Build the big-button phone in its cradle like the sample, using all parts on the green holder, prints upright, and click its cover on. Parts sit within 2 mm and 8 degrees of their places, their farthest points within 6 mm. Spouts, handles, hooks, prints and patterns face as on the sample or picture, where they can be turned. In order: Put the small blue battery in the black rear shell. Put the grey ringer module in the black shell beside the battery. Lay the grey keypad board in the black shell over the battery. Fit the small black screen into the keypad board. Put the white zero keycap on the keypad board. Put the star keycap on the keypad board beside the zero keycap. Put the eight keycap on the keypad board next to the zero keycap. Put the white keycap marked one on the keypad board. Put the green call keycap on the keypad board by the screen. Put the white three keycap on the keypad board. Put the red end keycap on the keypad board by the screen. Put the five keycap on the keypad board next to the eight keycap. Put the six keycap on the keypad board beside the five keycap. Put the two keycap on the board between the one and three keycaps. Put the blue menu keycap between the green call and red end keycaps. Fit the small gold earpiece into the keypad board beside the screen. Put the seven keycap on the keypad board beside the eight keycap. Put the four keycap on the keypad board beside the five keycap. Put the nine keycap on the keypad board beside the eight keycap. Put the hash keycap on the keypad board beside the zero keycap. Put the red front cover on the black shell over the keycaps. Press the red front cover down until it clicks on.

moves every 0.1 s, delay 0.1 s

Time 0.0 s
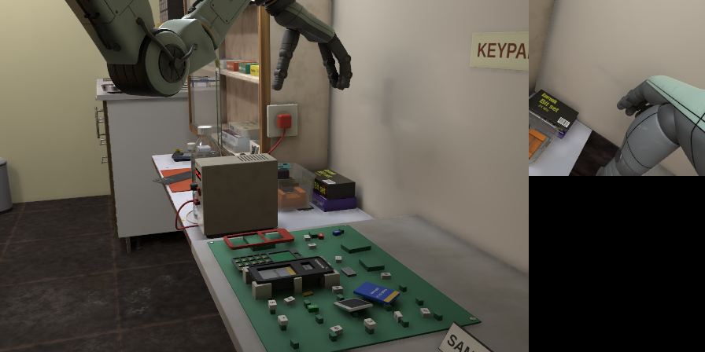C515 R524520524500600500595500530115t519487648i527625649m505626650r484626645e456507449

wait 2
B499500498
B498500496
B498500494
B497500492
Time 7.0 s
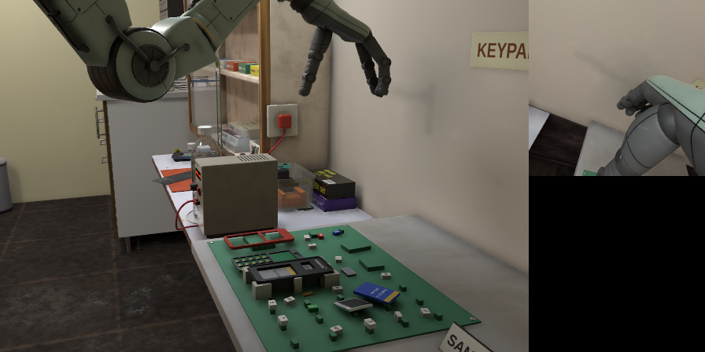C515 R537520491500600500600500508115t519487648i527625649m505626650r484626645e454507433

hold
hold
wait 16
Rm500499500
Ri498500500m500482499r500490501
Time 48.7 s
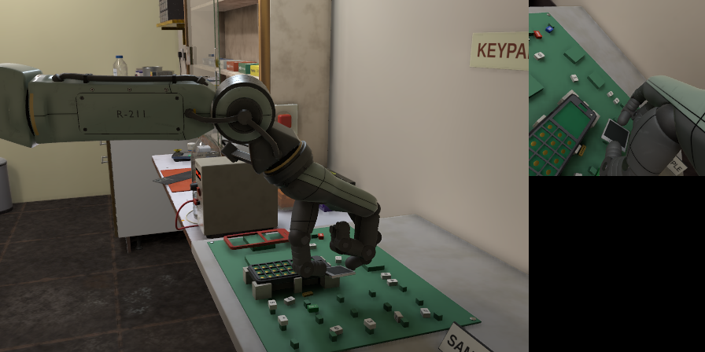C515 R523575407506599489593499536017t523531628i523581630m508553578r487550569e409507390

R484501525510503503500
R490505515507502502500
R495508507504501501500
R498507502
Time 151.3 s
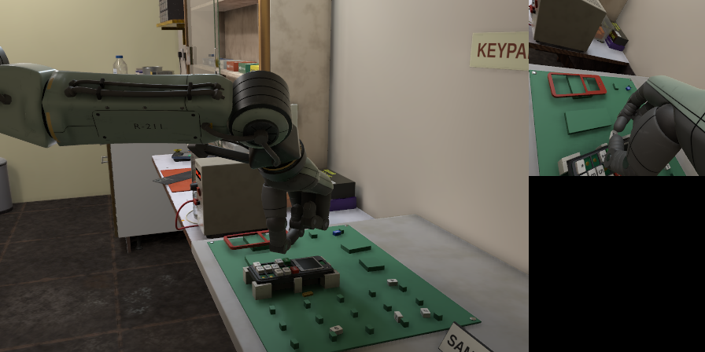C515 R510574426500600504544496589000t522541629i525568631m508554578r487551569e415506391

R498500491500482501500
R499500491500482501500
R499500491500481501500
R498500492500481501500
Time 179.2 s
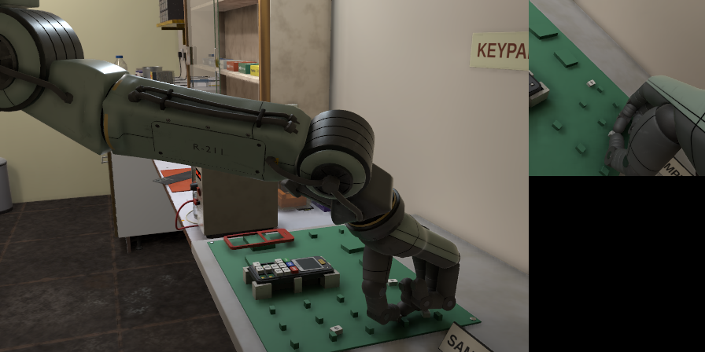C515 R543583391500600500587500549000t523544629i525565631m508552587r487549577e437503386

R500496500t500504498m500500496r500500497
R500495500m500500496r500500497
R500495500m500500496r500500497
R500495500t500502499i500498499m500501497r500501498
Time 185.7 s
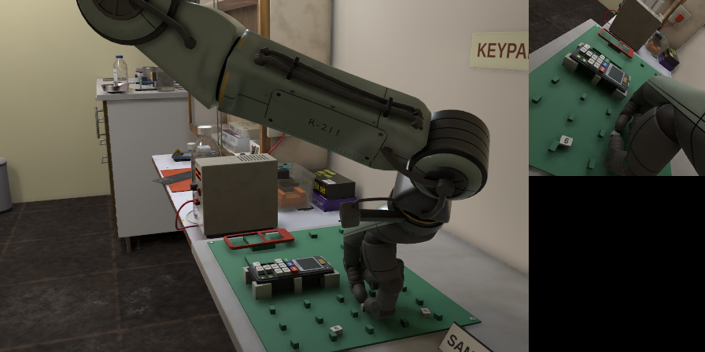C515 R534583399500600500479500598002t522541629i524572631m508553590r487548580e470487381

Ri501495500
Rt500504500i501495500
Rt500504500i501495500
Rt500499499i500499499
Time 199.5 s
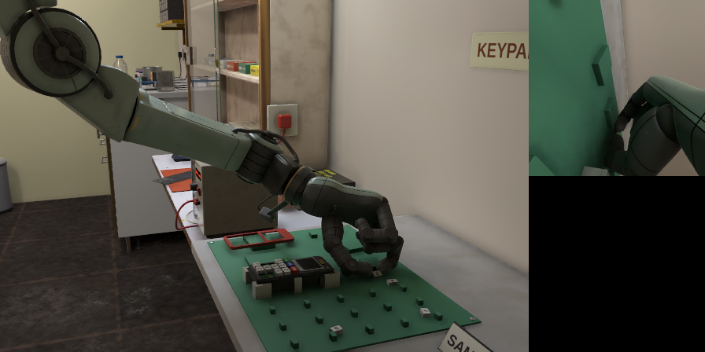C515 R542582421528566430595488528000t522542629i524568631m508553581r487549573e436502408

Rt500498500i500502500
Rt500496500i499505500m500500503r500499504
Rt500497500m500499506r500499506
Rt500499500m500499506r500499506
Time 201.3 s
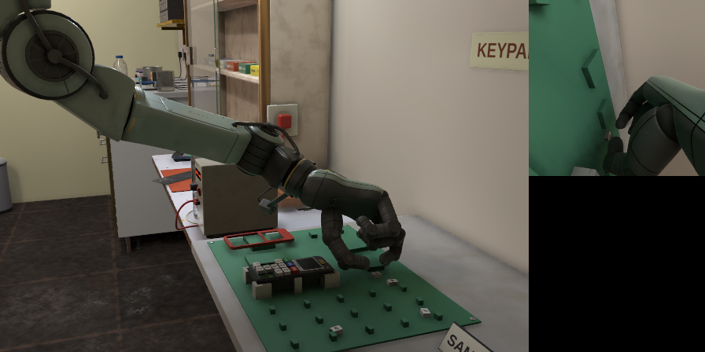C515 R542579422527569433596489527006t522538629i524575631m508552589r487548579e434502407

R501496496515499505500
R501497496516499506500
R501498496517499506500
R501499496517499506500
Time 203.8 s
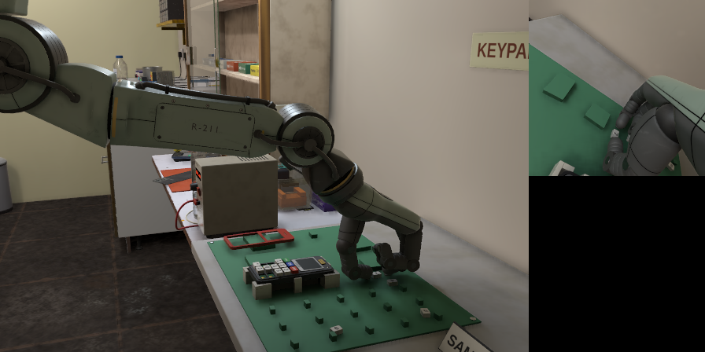C515 R542584421503600501597497526007t522538629i524575631m508552589r487548579e431504394

Rt500505500i500494500
Ri501494500
Rt500503500i501494500
Rt500498499i500499499
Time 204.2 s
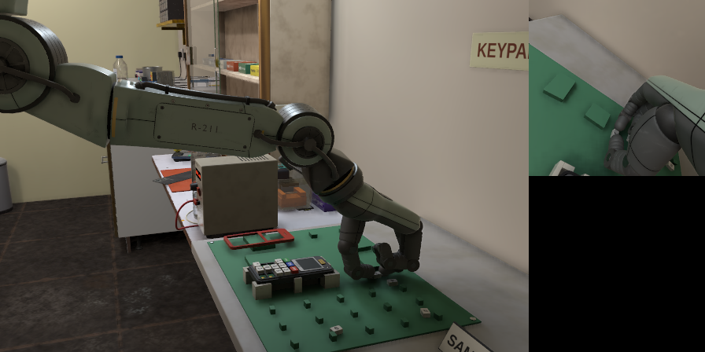C515 R542584421503600501597497526000t522542629i524570631m508552589r487548579e431504394

Rt500501498i500498498m500500498r500500499
Rt501502498i501497498m500499496r500500496
Rt501504499i501496499
Rm500500496r500500496
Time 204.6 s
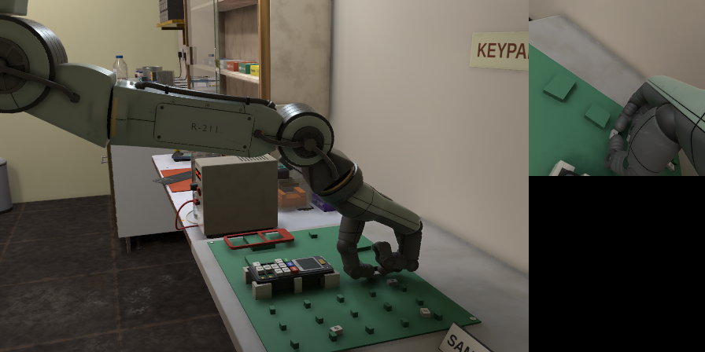C515 R542584421503600501597497526000t522541628i525568630m508551587r487548577e431504394

R500498500m500500496r500500497
R499497500m500500496r500500497
R500495501i500496498m500500496r500501497
R500494501
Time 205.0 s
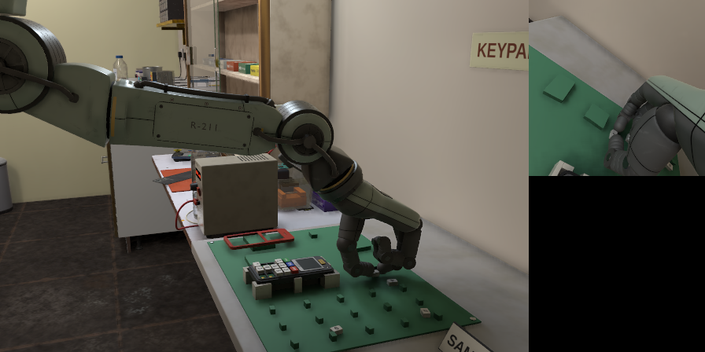C515 R542583421503600501597497526000t522542629i525568631m508551582r487548573e430505394

R500494500
Rm500501498r500501498
hold
R500500500
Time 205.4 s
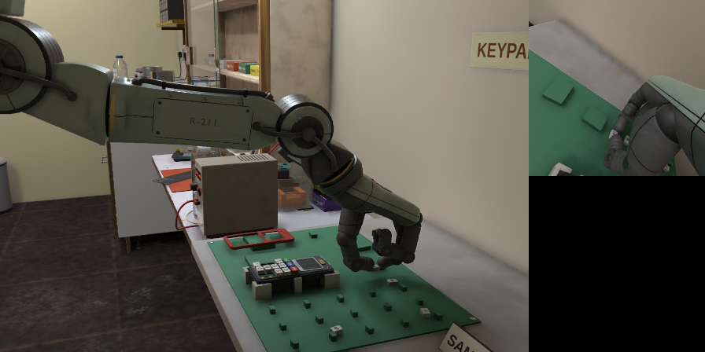C515 R542581421503600501597497526000t522541629i524568631m508552579r487550570e430505394

hold
hold
R499494500500499500500
R497489500500496500500
R492487499500491500500
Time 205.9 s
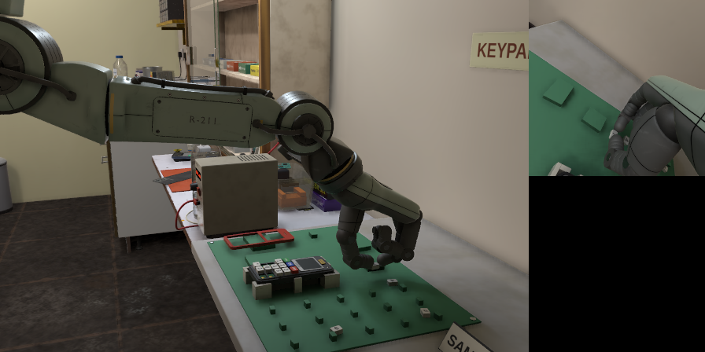C515 R541579421503600501596497527000t522541629i524568631m508553578r487550569e429505394

R487487499500487500500
R485490499500484500500
R484493499500482501500
R484497499500482501500
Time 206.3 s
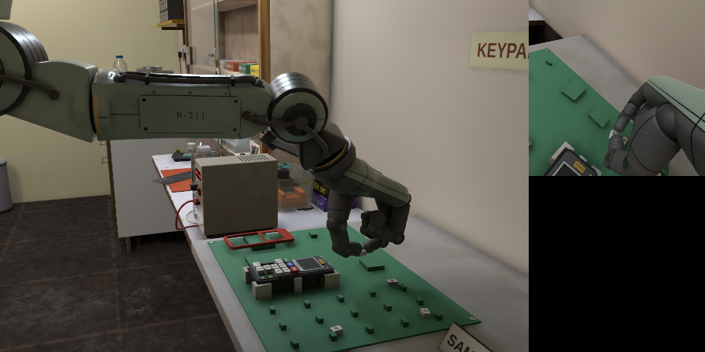C515 R536574421503600501588497547000t522541629i524568631m508553578r487550569e426505392

R485499500501482501500
R484500499501483501500
R484500499501483501500
R484500499500482501500
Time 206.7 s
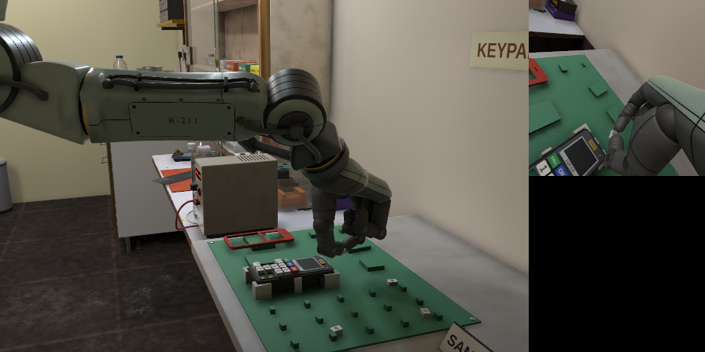C515 R529574421502600502573497569000t522541629i524568631m508553578r487550569e424506391

R484500499500482500500
R484500499500483501500
R484500500500483501500
R485500500500482501500
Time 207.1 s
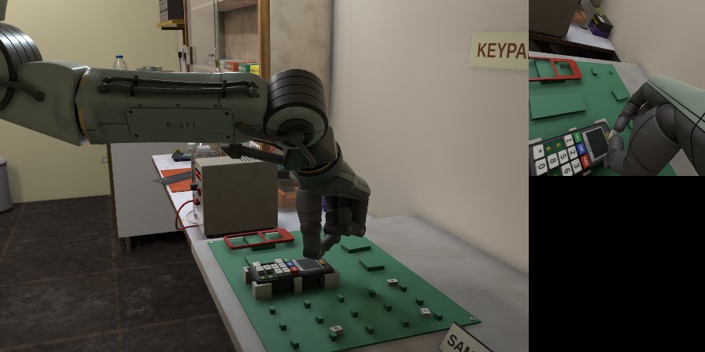C515 R521574420501600502552497586000t522541629i524568631m508553578r487550569e424506391

R484500499500482501500
R484500499500483501500
R484501499500483501500
R484500500500482501500
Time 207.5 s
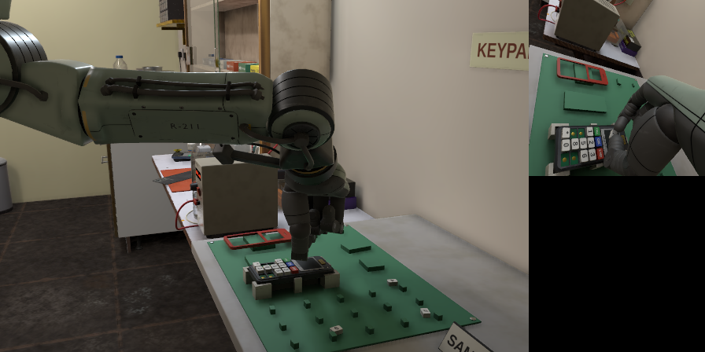C515 R514574420500600502527498596000t522541629i524568631m508553578r487550569e426505390

R484500500500482501500
R484500499500483501500
R484500499500483501500
R484500499500482501500
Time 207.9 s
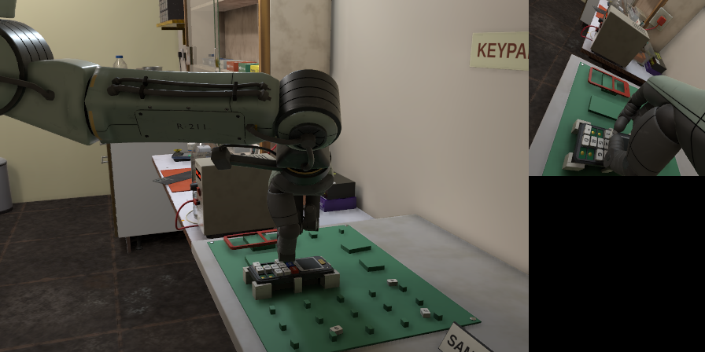C515 R507574420499600502500498600000t522541629i524568631m508553578r487550569e427505390

R485501500500483501500
R490505500500489501500
R495508500499494501500
R498506500
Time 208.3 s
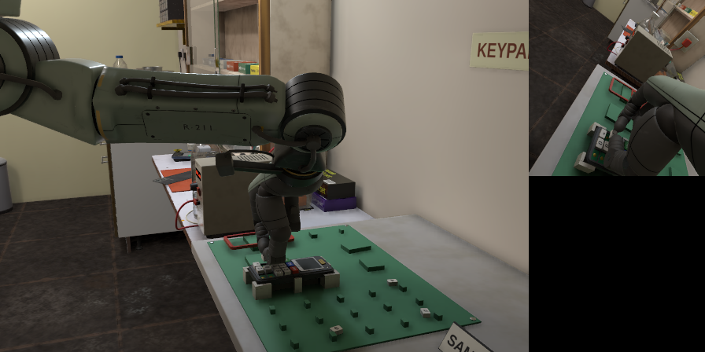C515 R501575420498600502479498598000t522541629i524568631m508553578r487550569e429505390

hold
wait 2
R500501500500500499500
R500502500501500497500
R500502500
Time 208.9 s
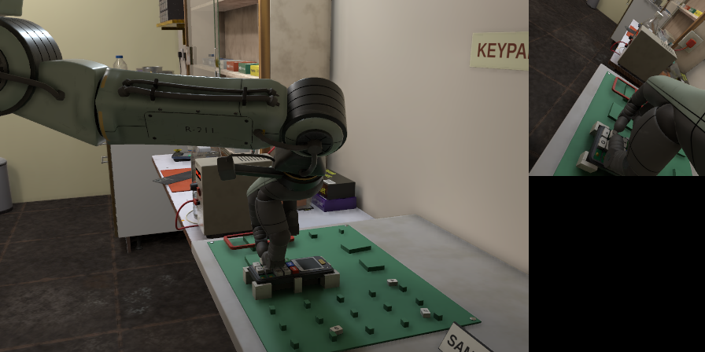C515 R501576420498600501478498598000t522541629i524568631m508553578r487550569e430505390

hold
R500501500
Rt500503498i501497498m500501500r500501500
Rt500501500i500499500m500501500r500501500
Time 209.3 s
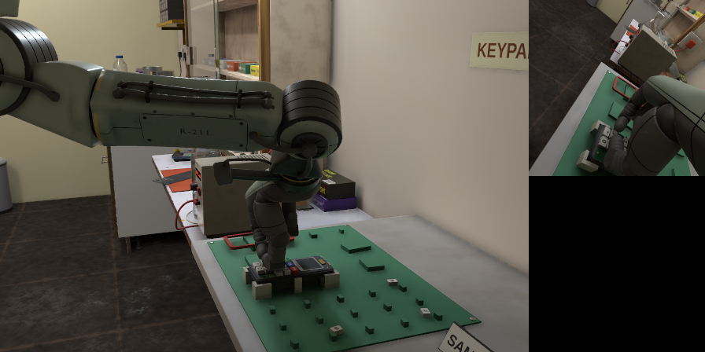C515 R501577420500600502478498598000t522541629i524568631m508553578r487550569e429505390

Rt500499500i500501500m500499500r500499500
Rm500499500r500499500
Rt500498500i500502500
Rt500498500
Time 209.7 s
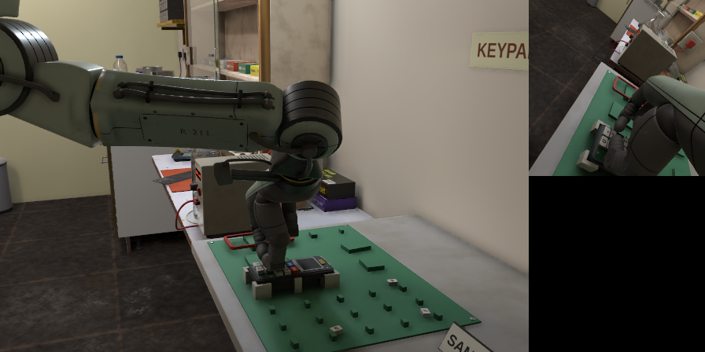C515 R501577420500600502478498598000t522541629i524568631m508552578r487550569e429505390

Rt500496500i499503500
Rt500495501i499503500
Rt500495501
hold
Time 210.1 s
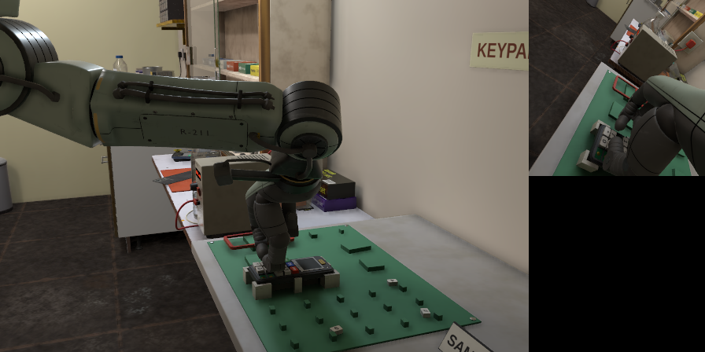C515 R501577420500600502478498598005t522538628i524572631m508552578r487550569e429505390

hold
R500499500
R500497500
R500495500t501500500i500501500m500500502r500500502
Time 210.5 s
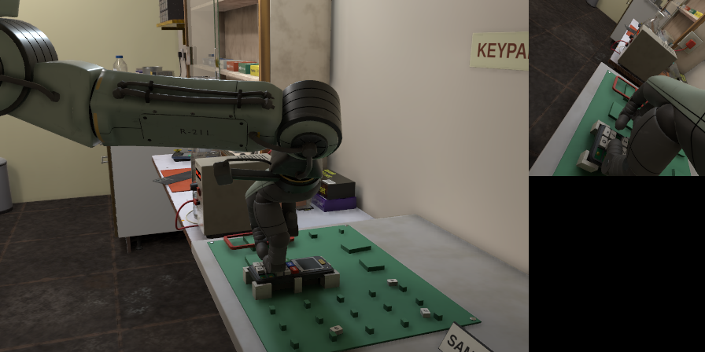C515 R501577420500600502478498598009t522535629i524573631m508552578r487550569e429505390

R500494500t500503500i500502500m500500506r500499505
Rt500504499m500500507r500499507
R500499500i500501499m500500507r500499506
Rm500500505r500500505
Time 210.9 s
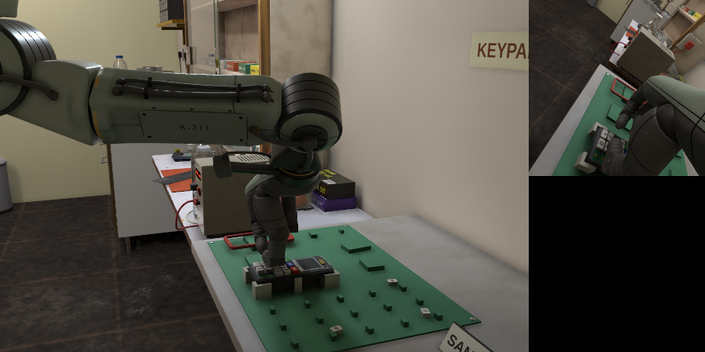C515 R501575420500600502478498598007t522537629i524574631m508552584r487549574e428505390

Rm499500504r500500503
R501500500500501500500t500499500i500501500
R505500499500504500500
R509500498500509500500
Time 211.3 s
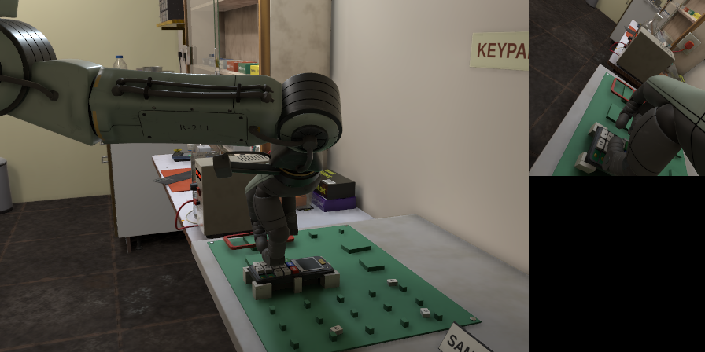C515 R501575420500600502479498598006t522538628i524575630m508552589r487549579e428505390

R514499498500513500500
R517500498500517500500
R518500498500518500500
R518500498500519500500
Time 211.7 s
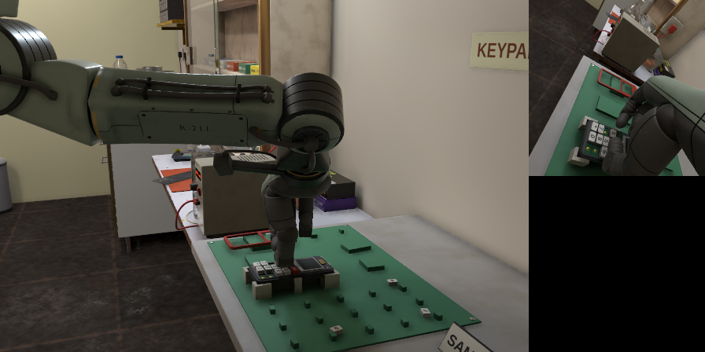C515 R507575419500600502497498600007t522537628i524575630m507552589r487549579e428505390

R519500497500519499500
R519500497500518499500
R519499497500518499500
R519499498500519499500
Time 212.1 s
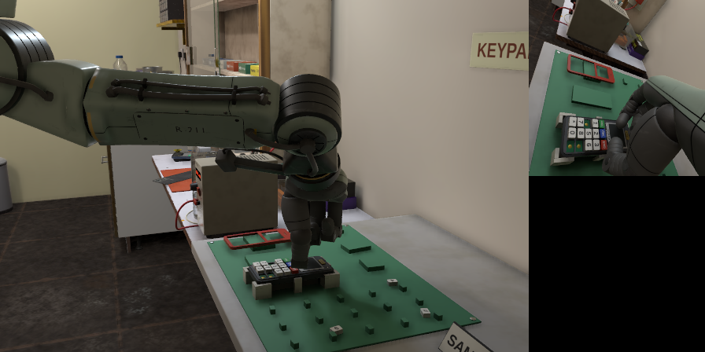C515 R515575418500600502526498597007t522537628i524575630m507552589r487549579e428505390

R518500498500519499500
R518500498500518499500
R518500498500518500500
R519500497500519500500
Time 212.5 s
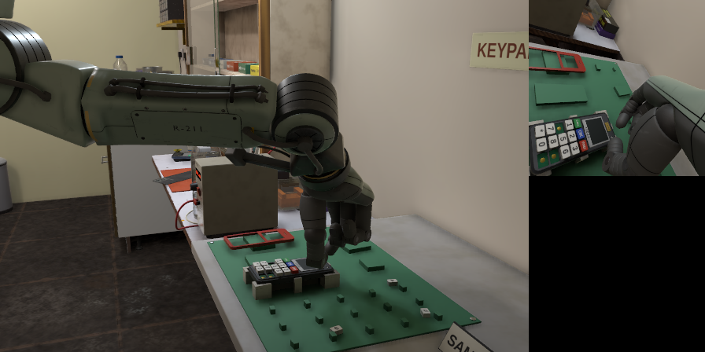C515 R524575417501600502552498586007t522537628i524575630m507552589r487549579e427505390

R519500497500519499500
R518500498500518499500
R518500498500518499500
R519500497499519499500
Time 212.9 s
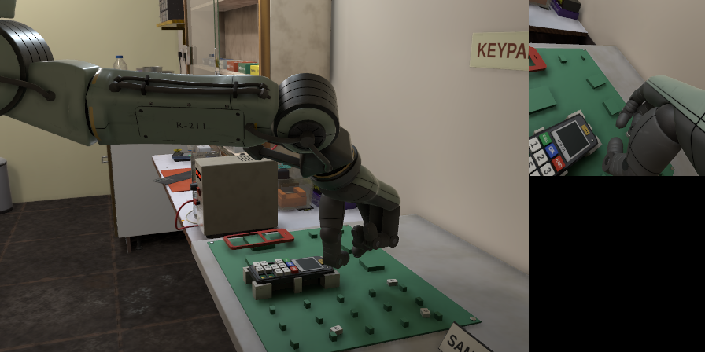C515 R532575416501600502574498567007t522537628i524575630m507552589r487549579e427505390

R519500498499518499500
R519500498500518499500
R518502498500518500500
R517505498500517500500
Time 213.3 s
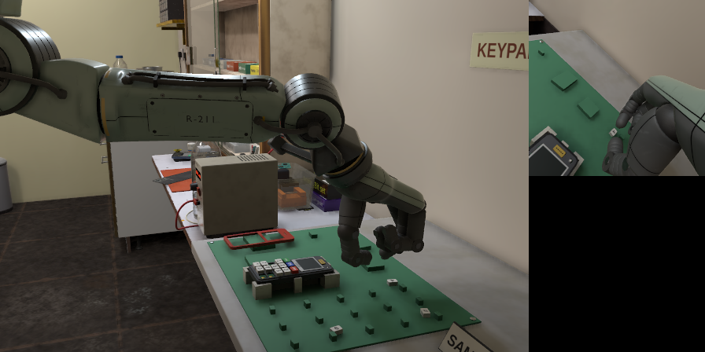C515 R541575414502600501590497544008t522537628i524575630m507552589r487549579e430505391

R513507498500513499500
R507509499500508499500
R502506500
hold
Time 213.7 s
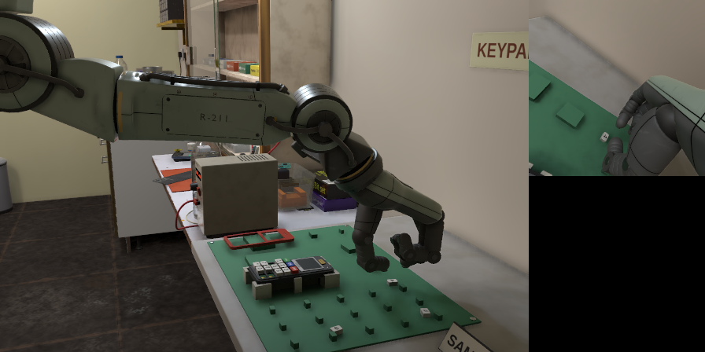C515 R546578414502600501597497525008t522537628i524575630m507552589r487549579e433504393

hold
hold
R500503502
R499506504
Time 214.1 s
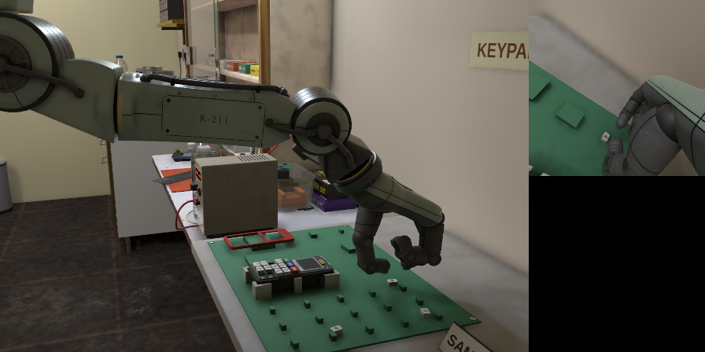C515 R546578414503600501597497525008t522537628i524575630m507552589r487549579e433504393

R499508503
R500509502
R500510501
R500508500
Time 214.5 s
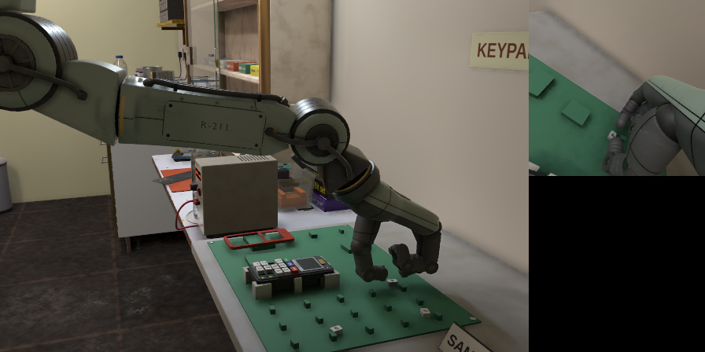C515 R546582415503600501597497525008t522537628i524575630m507552589r487549579e434504393

R500504500
hold
hold
Rt500503500i500497500
Rt500505500i500495500
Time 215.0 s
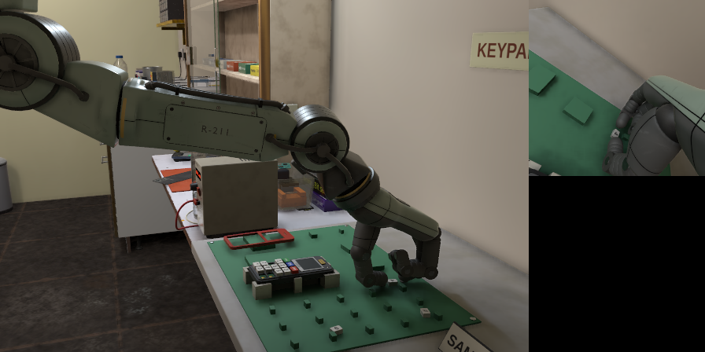C515 R546584415503600501597497525007t522537628i524575630m507552589r487549579e434504393

hold
Ri501495500
Rt500502500i501495500
Rt500502500i501495500
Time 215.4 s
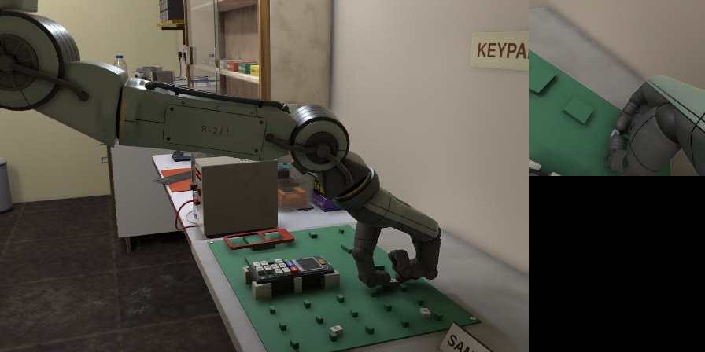C515 R546584415503600501597497525000t522542628i524570631m507552589r487549579e434504393

Rt500500499i500499499
Rt500502498i500498498m501500497r500500497
Rm501500496
R500498500t501504499i501496499r500500496
